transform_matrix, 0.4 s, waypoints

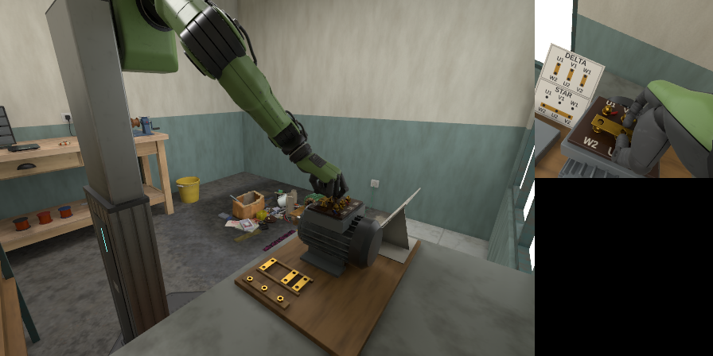R 259 -555 196, 26 -7 -96, 1 -100 7, 6, tips 18 32 107, 18 60 108, 6 45 63, -10 43 56. Base. Camera -321 -852 469, 70 64 -32, 67 -74 -1
matrix: 0.967 0.007 0.257 0.259 0.025 -0.998 -0.065 -0.555 0.255 0.069 -0.964 0.196; gripper: 0.006; thumb: 0.018 0.032 0.107; index: 0.018 0.060 0.108; middle: 0.006 0.045 0.063; ring: -0.010 0.043 0.056
base: 0.000 0.000 0.000

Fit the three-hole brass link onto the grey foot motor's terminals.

matrix: 0.969 0.008 0.249 0.260 0.025 -0.997 -0.068 -0.556 0.247 0.072 -0.966 0.195; gripper: 0.000; thumb: 0.016 0.035 0.105; index: 0.019 0.053 0.105
